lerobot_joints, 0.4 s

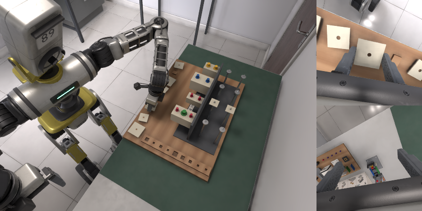R joints 150 36 -125 81 -47 104 -145, 420 -240 370, 0 0 -100, 0 100 0, 110. L joints 107 79 -113 132 98 -86 74, 280 284 58, -16 -7 -98, -39 92 0, 52. Torso joints 384. Base. Camera 671 -102 877, -37 41 -83, 74 67 0
{"right_j1.pos": 149.7, "right_j2.pos": 36.5, "right_j3.pos": -124.8, "right_j4.pos": 80.7, "right_j5.pos": -46.8, "right_j6.pos": 104.1, "right_j7.pos": -145.1, "right_grip.pos": 100, "left_j1.pos": 106.6, "left_j2.pos": 79.3, "left_j3.pos": -112.9, "left_j4.pos": 131.9, "left_j5.pos": 97.6, "left_j6.pos": -85.7, "left_j7.pos": 74.2, "left_grip.pos": 47, "t1.pos": 384.0, "forward.pos": 0.0, "left.pos": 0.0, "turn_left.pos": 0.0}

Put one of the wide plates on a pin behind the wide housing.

{"right_j1.pos": 149.7, "right_j2.pos": 36.5, "right_j3.pos": -124.8, "right_j4.pos": 80.7, "right_j5.pos": -46.8, "right_j6.pos": 104.1, "right_j7.pos": -145.1, "right_grip.pos": 100, "left_j1.pos": 112.6, "left_j2.pos": 71.6, "left_j3.pos": -104.7, "left_j4.pos": 119.8, "left_j5.pos": 108.8, "left_j6.pos": -96.0, "left_j7.pos": 68.6, "left_grip.pos": 42, "t1.pos": 384.0, "forward.pos": -0.1, "left.pos": 0.0, "turn_left.pos": 0.0}
